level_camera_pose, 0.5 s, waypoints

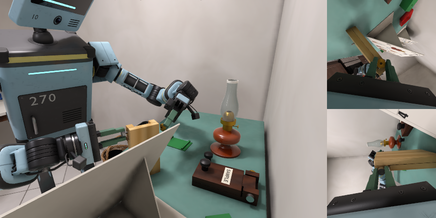R -137 262 516, 86 0 51, 8 99 -14, 18. L 4 269 586, -45 39 -81, 32 -77 -55, 23. Base. Camera 1283, 0 33 94, 100 1 0
R466566379586500551508599486018 L501567396455539419532423445023 B500500500

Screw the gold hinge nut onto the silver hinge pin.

R467566380586500551508599486000 L501567396455539419532423445000
